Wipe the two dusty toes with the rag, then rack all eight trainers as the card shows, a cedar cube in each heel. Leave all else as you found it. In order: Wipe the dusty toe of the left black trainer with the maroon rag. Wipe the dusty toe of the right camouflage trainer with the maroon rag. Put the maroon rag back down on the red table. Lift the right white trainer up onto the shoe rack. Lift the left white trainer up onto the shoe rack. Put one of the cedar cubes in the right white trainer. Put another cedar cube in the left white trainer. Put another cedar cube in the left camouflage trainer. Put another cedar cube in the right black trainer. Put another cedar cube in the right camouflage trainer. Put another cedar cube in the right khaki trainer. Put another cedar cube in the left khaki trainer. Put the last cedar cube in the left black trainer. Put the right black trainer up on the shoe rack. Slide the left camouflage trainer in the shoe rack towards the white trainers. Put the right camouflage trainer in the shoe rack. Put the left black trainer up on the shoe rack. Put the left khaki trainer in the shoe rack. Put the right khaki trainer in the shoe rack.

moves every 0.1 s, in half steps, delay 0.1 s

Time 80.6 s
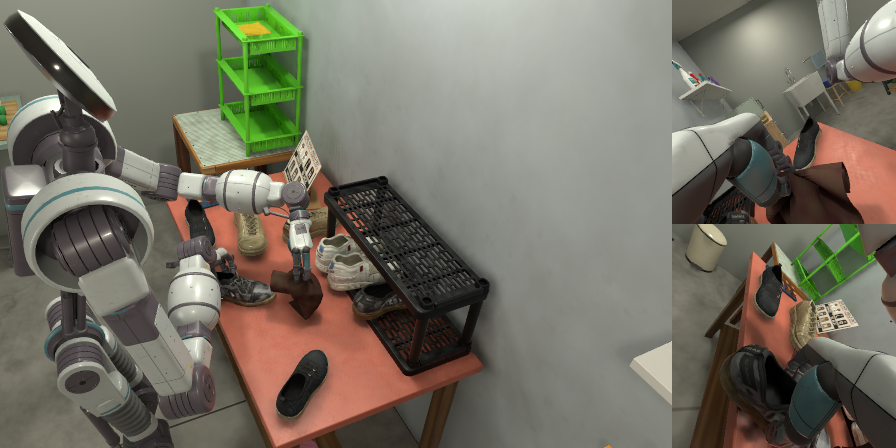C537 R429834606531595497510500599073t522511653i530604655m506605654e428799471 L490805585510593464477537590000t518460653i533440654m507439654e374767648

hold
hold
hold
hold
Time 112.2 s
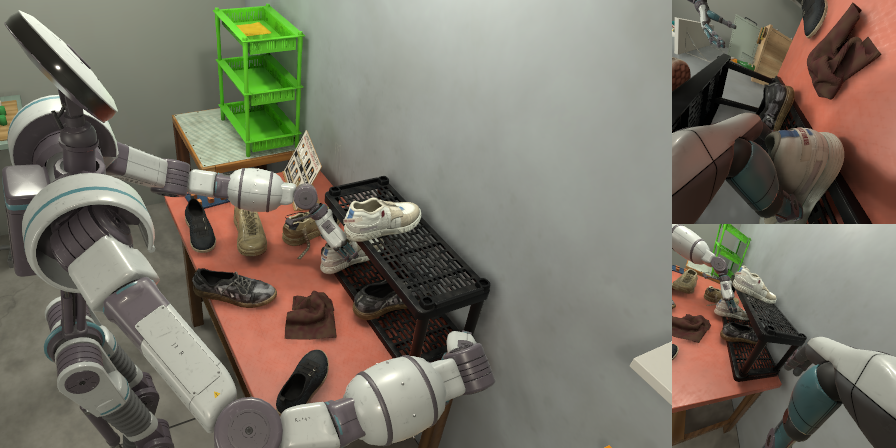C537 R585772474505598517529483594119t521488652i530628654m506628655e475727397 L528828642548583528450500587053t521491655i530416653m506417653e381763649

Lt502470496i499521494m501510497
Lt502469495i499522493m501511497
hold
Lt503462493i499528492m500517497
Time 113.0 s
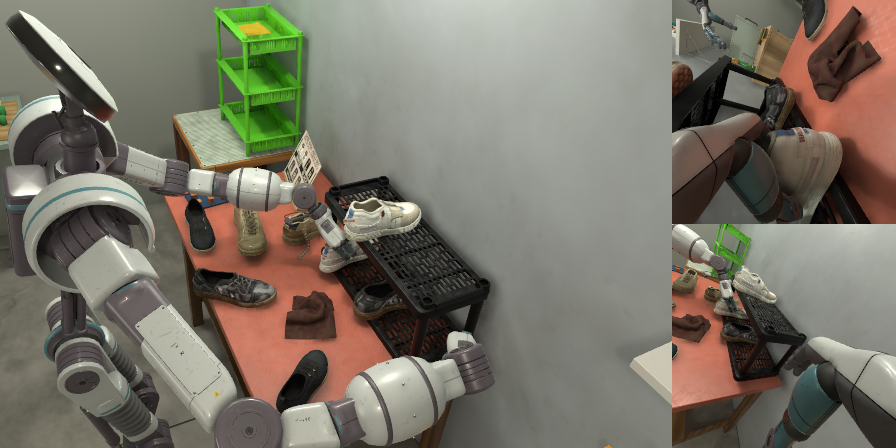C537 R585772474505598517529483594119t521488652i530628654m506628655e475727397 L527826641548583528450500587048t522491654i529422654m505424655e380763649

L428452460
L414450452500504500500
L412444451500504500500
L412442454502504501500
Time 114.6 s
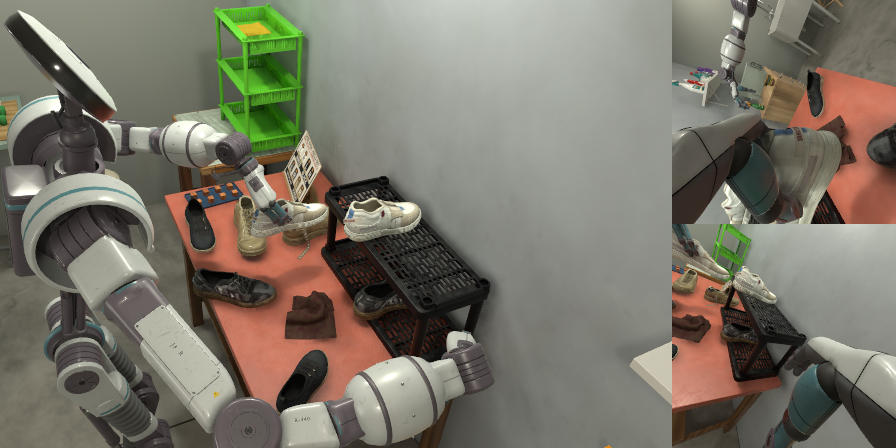C537 R585772474505598517529483594119t521488652i530628654m506628655e475727397 L473768614552582523461500592047t522490653i530421655m506423655e336741672

L576424542500504500500
L589442547501506498500
L594454548
L597464550501504498500t501462494
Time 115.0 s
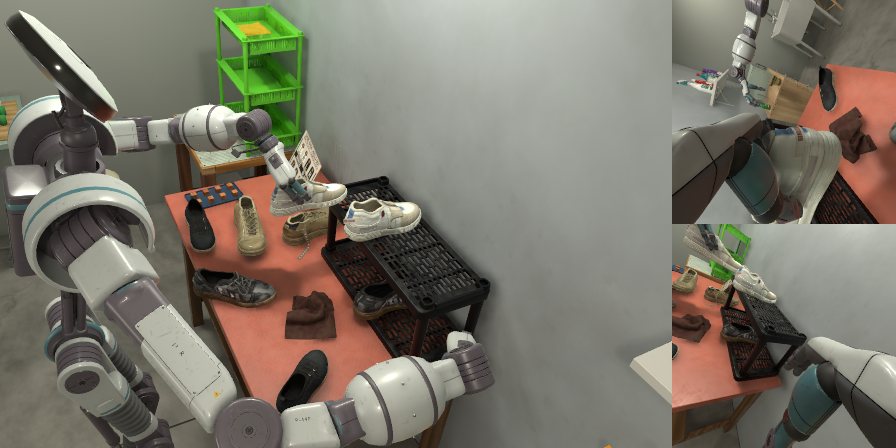C537 R585772474505599516529483594119t521488652i530628654m506628655e475727397 L489754623553582521464500593047t522490653i530421655m506423655e351738673

L599474552
L601484551501502498500
L601492548501502498500
L595498546
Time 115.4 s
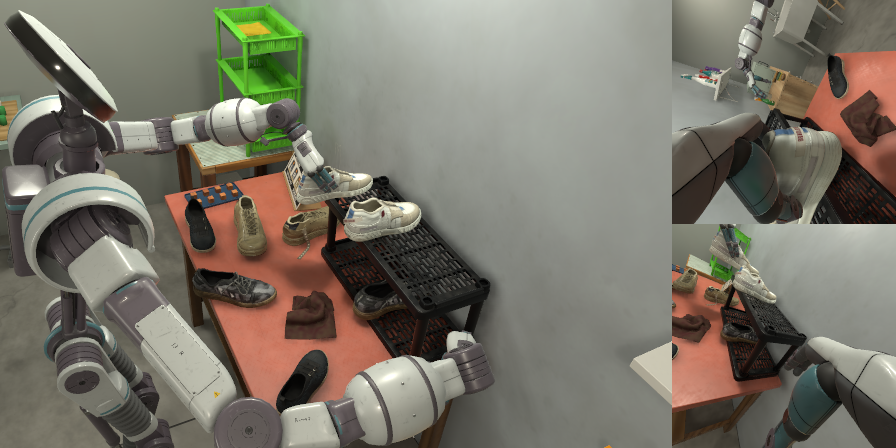C537 R585772474505599516529483594119t521488652i530628654m506628655e475727397 L510750633553582519466500594047t522490653i530421655m506423655e369737670

L586506542
L564514531
L542518520
L519512511
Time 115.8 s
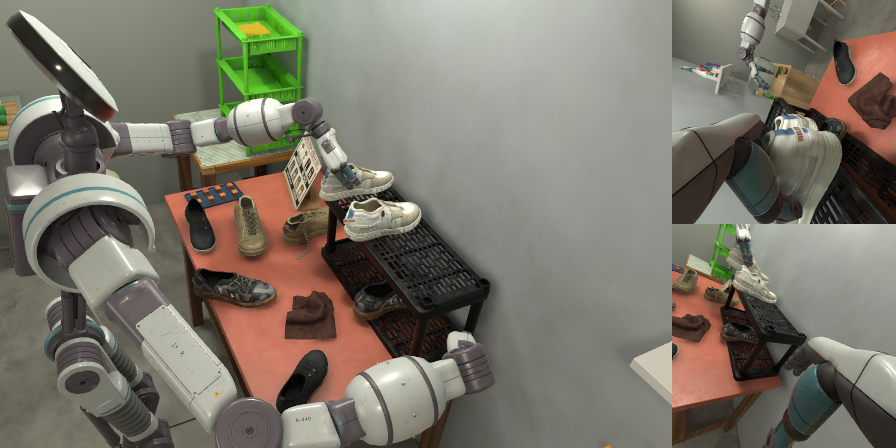C537 R585772474505599516529483594119t521488652i530628654m506628655e475727397 L526752640553582519467500594047t521490653i530421655m506423655e384737666

L505504504
hold
hold
hold
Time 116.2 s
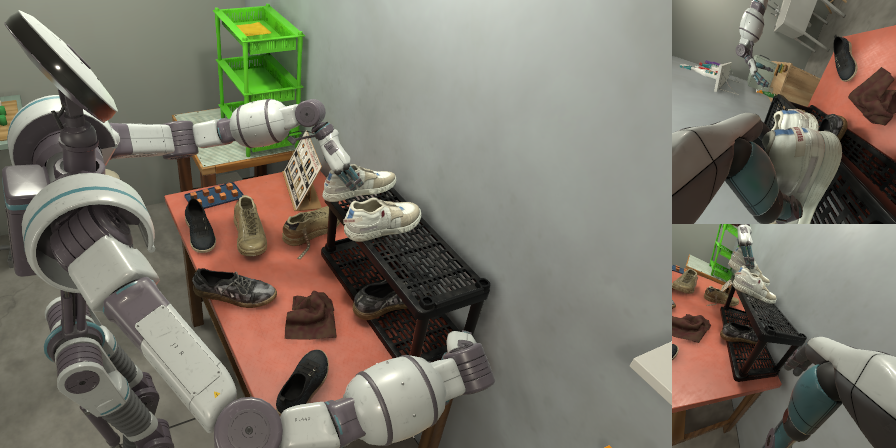C537 R585772474505598516529483594119t521488652i530628654m506628655e475727397 L528753641554582520466500594047t522490653i530421655m506423655e386737665

hold
L505518506502504497500
L509536511504506495500
L514548515503508492500
L515542513503506492500
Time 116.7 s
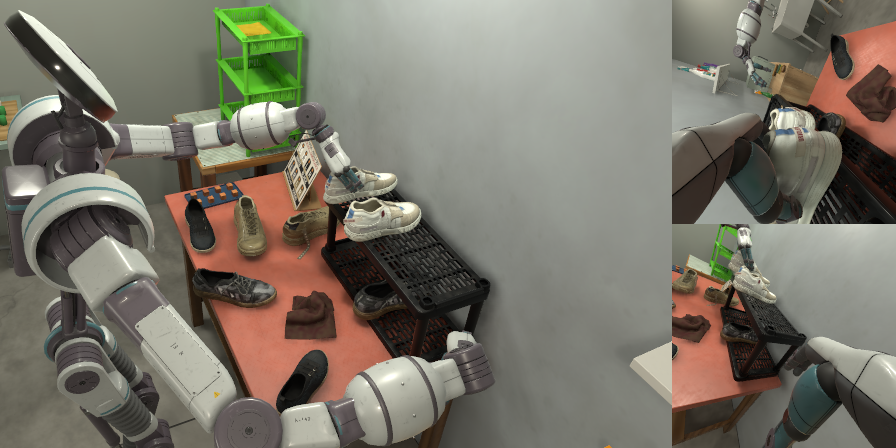C537 R585772474505598517529483594119t521488652i530628654m506628655e475727397 L529757642555581519468499595047t521490653i530421655m506423655e386738664

L512534511
L508530503501502498500t500471497i500517495m501509496
L504520501t500490500i500506499m500503499
L500516500t500501500i499500500m499500500
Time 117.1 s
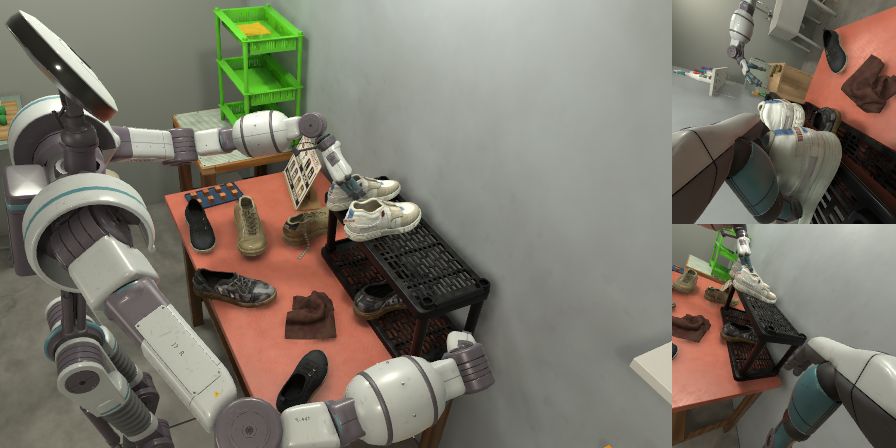C537 R585772474505598516529483594119t521488652i530628654m506628655e475727397 L531764645558579518471499596048t521490653i530421655m506423655e387742662

L499508502i499500500m499500500
Lt500499500i500499500m500499500
Lt500498500
Lt500500499i500497500m501497500
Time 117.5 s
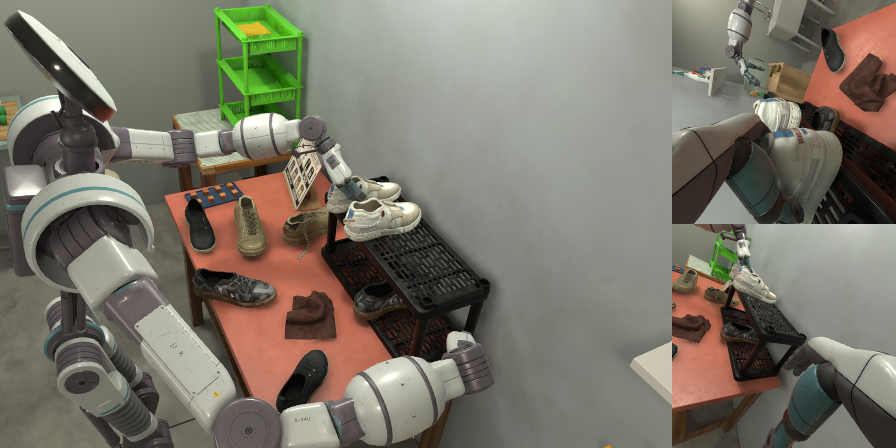C537 R585772474505598516529483594119t521488652i530628654m506628655e475727397 L531767645559579518472499596054t522495653i529419655m505422656e386743661

Li500492499m501492499
Li500483499m501484498
Lt500501501i500480499m500480498
Lt499504501i500484500m500481499
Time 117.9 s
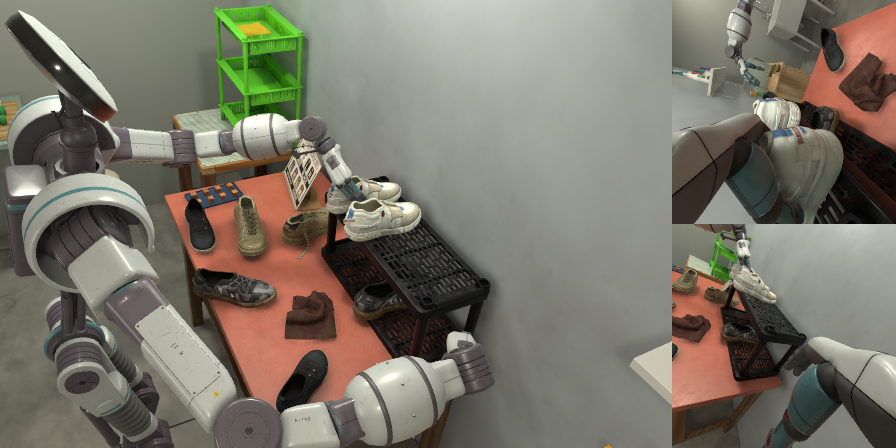C537 R585772474505598516529483594119t521488652i530628654m506628655e475727397 L531767645559579518471499596063t522496652i530411655m506414655e386743661

Lt499507501i500489500m499485500
Lt499510500i500490500m500488500
Lt500512499i500490500m500489500
Lt501510499i500489500m500489500
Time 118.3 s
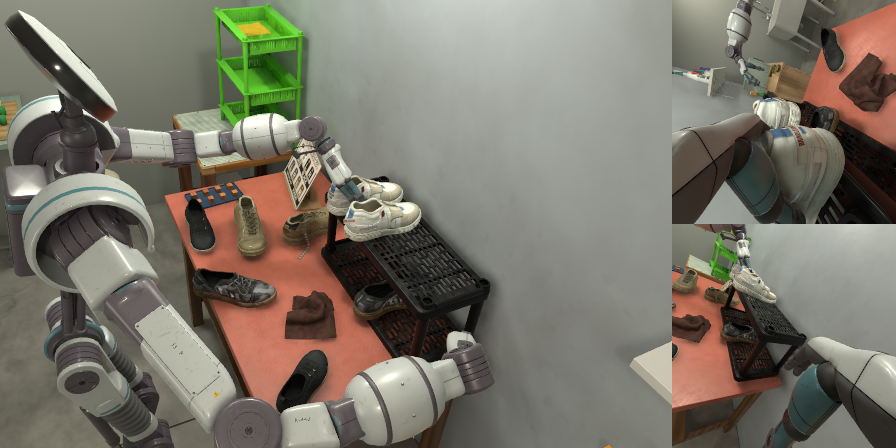C537 R585772474505598517529483594119t521488652i530628654m506628655e475727397 L532767645559579518472499596091t521503653i530392655m506392654e386743661

Lt501507499i500489500m500489500
Li500490500m500489500
Li500491500m500490500
Li500494499
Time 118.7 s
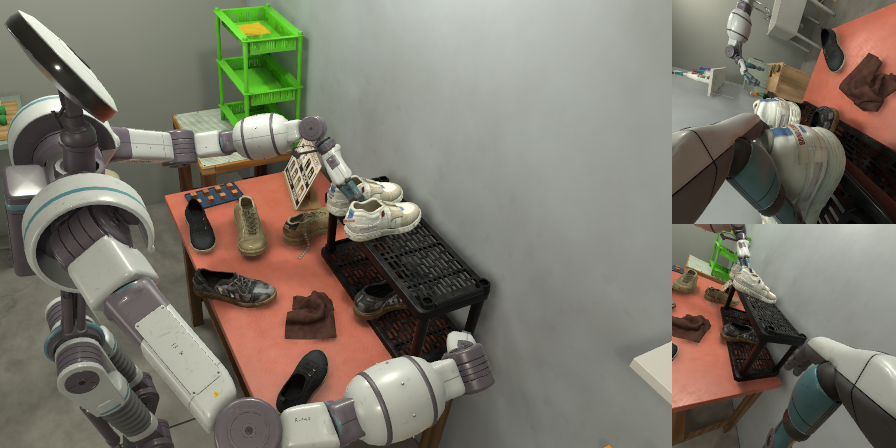C537 R585772474505598517529483594119t521488652i530628654m506628655e475727397 L532767645559579518472499596114t521514652i530380655m506380654e387743661

Li500497500
Lm500497500
hold
L491488496
L479470492
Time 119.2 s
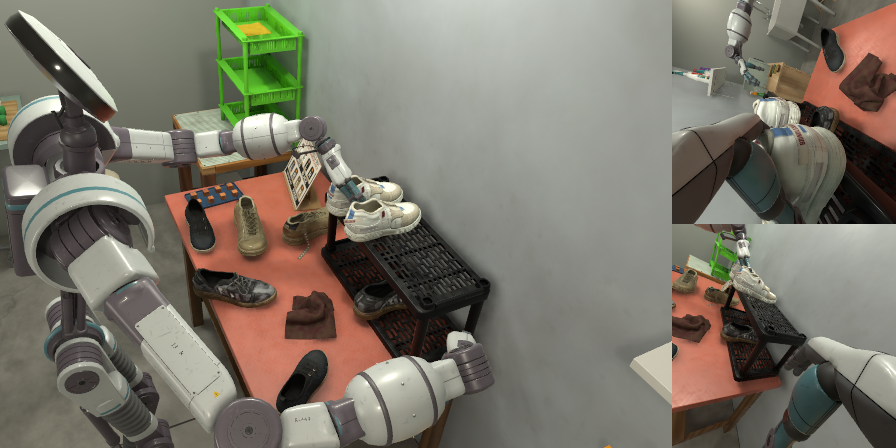C537 R585772474505598517529483594119t521488652i530628654m506628655e475727397 L532767645559579518472499596119t522514652i530372654m506372655e386743661

L461446489e471478523
L449430485
L443422483m500501500
L444428482t500499500
